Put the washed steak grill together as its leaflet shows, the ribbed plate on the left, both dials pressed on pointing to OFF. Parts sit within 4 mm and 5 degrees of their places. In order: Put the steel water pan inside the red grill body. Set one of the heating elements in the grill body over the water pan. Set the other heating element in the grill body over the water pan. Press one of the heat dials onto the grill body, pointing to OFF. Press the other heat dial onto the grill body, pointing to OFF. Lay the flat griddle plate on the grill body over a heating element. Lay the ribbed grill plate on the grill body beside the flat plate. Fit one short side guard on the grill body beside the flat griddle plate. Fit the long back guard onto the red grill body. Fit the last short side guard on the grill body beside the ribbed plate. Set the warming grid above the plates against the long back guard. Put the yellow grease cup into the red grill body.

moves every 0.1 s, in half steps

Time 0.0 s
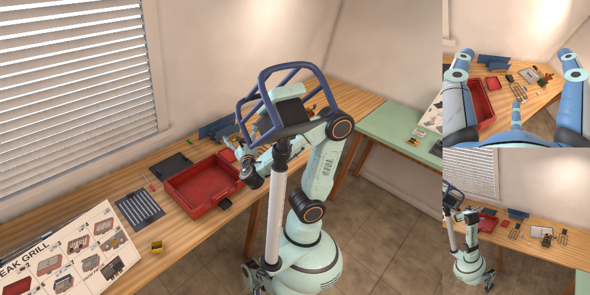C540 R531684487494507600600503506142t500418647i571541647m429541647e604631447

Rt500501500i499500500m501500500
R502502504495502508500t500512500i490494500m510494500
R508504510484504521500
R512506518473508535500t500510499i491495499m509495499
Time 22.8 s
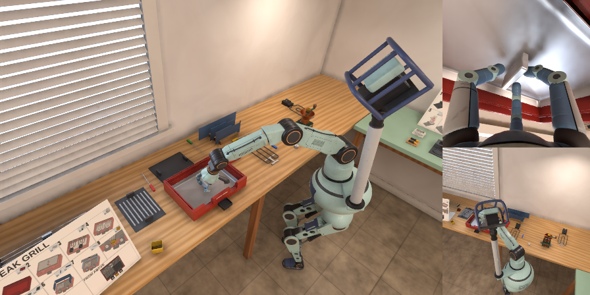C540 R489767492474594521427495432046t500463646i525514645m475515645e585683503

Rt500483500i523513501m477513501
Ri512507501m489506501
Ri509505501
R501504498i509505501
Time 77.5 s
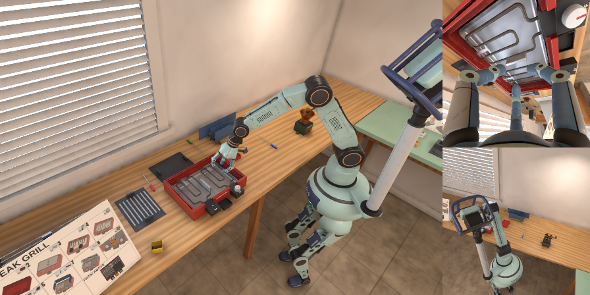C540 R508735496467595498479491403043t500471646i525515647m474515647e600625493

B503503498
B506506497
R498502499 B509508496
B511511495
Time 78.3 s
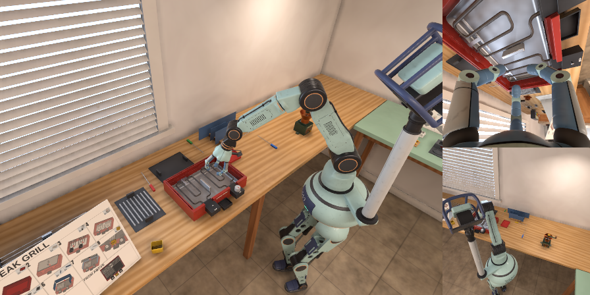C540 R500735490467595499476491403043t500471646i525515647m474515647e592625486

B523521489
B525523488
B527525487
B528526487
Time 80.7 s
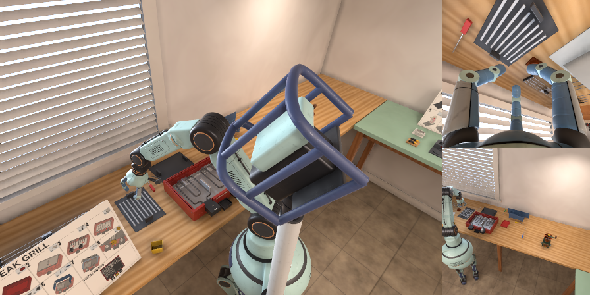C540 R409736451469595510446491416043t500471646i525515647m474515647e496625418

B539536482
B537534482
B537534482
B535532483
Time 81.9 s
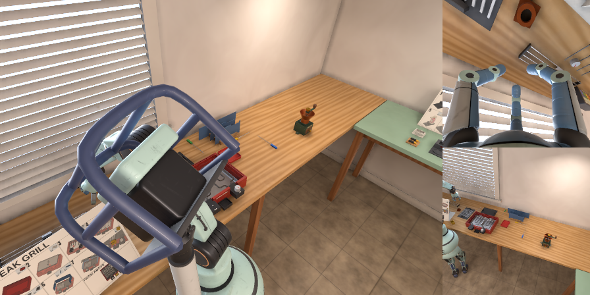C540 R368736444471595514435491425043t500471646i525515647m474515647e448625399

B518517491
B516515492
B514513493
B512511495
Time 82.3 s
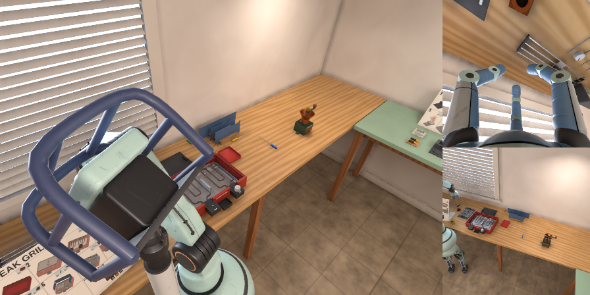C540 R361736443471595514433491426043t500471646i525515647m474515647e439625396

B509509496
B506507497
B504504498
hold
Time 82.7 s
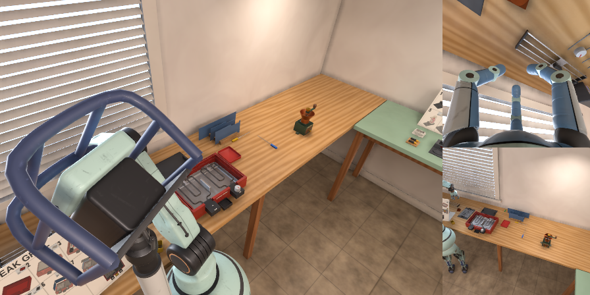C540 R358735443471595515432491427043t500471646i525515647m474515647e436625395

hold
hold
hold
hold
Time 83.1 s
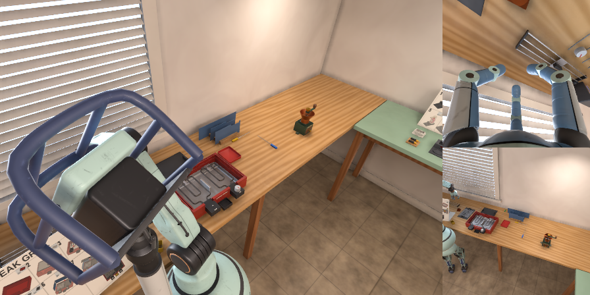C540 R358735443471595515432491427043t500471646i525515647m474515647e436625395

hold
hold
R487508480503496499500
R472518456506492499500
R457530434504488500500
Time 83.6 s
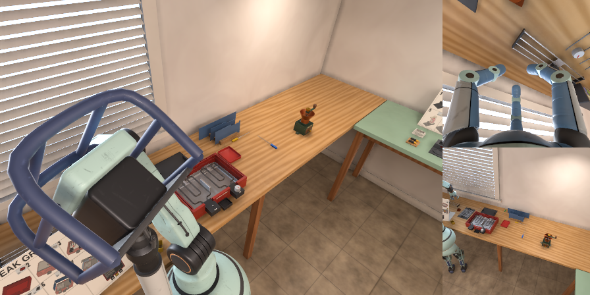C540 R355737438471594516435492425043t500471646i525515647m474515647e434626393

R446538418503484499500
R443542411500482493500
R441542410497482486500
R441546410496480469500
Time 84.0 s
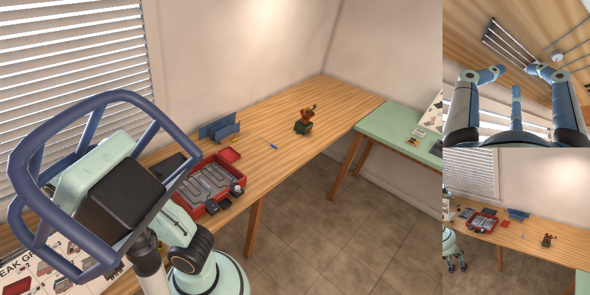C540 R343746419474596513444496417043t500471646i525515647m474515647e423632388

R445546415497482457500
R457548415492490464500
R470548421485498479500
R484544444485502490500
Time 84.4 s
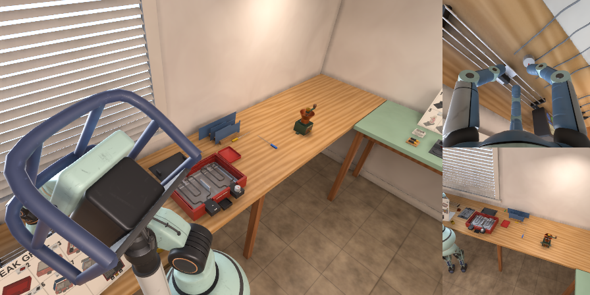C540 R334757401499600505452504413043t500471646i525515647m474515647e408647382

R493536470488504497500
R497522486
hold
hold
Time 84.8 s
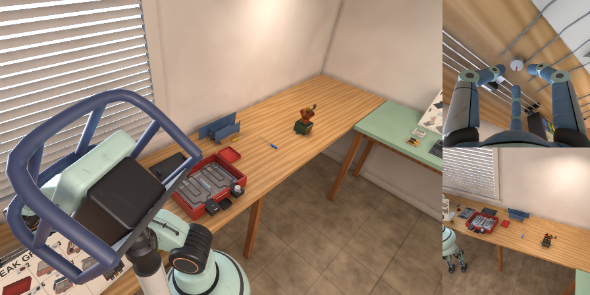C540 R333762396500600500450500413043t500471646i525515647m474515647e405651382

hold
R500500500
R500504500500498500500
R504524498500492500500
R507544497500486500500
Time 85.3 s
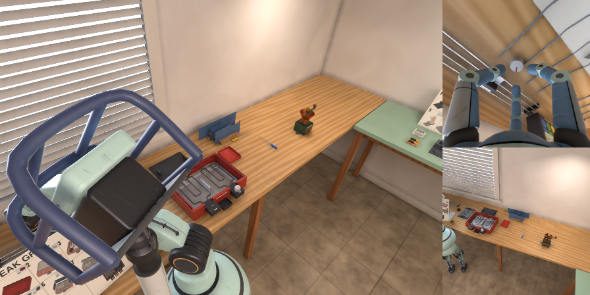C540 R334764396500600500452500412043t500471646i525515647m474515647e405652382

R506550499500490500500
R502542501500496500500
R500526500
hold
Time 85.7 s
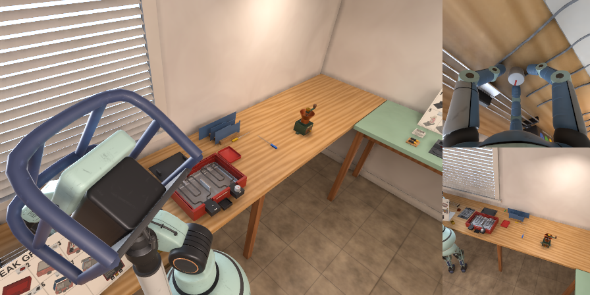C540 R334773396500600500457500410043t500471646i525515647m474515647e402657383

hold
hold
Rt500505500i494497500m505497500
Rt500511500i489494500m510494500
Rt500511500i489494500m510494500
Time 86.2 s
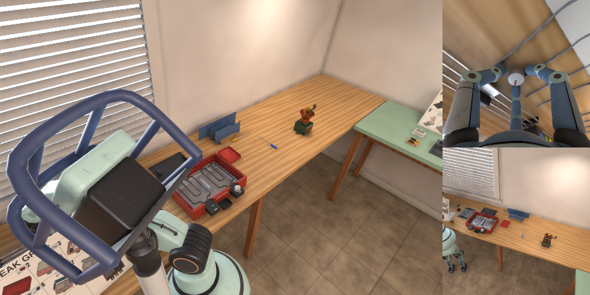C540 R334773396500600500457500410033t500476646i521512647m478512647e402657383

Rt500502500i497498499m503498499
Rt500504498i493495496m507496496
Rt500509495i487492492m513493493
Rt500512495i485492492m515492493
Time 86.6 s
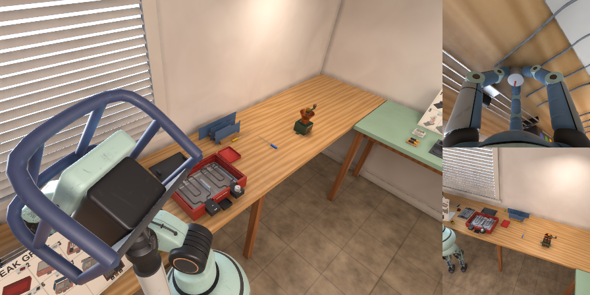C540 R334773396500600500457500410025t500479646i517509646m482510646e402657383

hold
hold
hold
hold
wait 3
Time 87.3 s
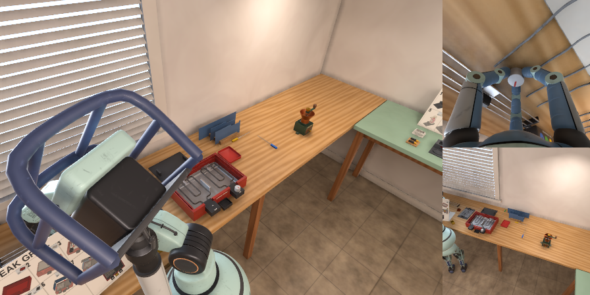C540 R334773396500600500457500410024t500480646i517510646m482510646e402657383

R502476501
R502448504
R510420511500506500500
R519402522500516500500
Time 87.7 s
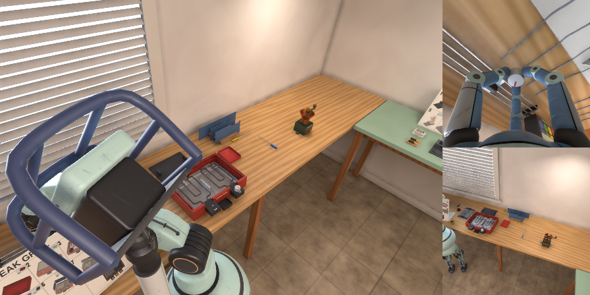C540 R336759398500600500454500411024t500480646i517510646m482510646e406650383

R530394538502526501500
R542398553502536501500
R554406563502546501500
R564418570501554503500
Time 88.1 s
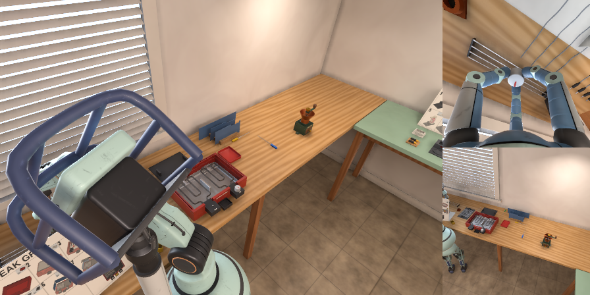C540 R346738410498600502429500429024t500480646i517510646m482510646e419635385

R572430573502562504500
R577442569503566507500
R580456561502568508500
R580466554502568511500
